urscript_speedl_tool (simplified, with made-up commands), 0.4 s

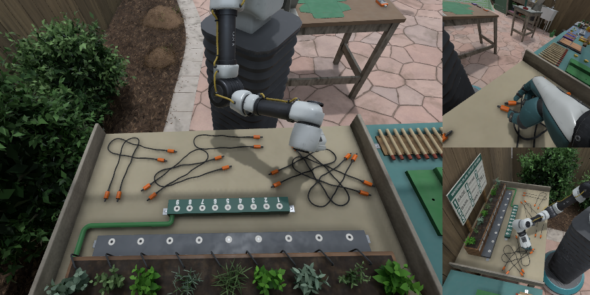R 260 684 479, -18 93 33, 93 6 36, 14, tips 15 26 124, 15 67 126, 7 43 74, -10 41 66, -22 39 59. Base. Camera 758, -4 83 56, 100 4 0

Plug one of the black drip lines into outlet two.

speedl(in_tool([-0.007, 0.014, 0.076, -0.04, 0.13, -0.14]), a=5)
rq_move(216)
set_thumb([0.000, 0.000, 0.000])
set_index([0.000, 0.000, 0.000])
set_middle([0.000, 0.000, 0.000])
set_ring([0.000, 0.000, 0.000])
set_little([0.000, 0.000, 0.000])
set_base([0.000, 0.000, 0.000])
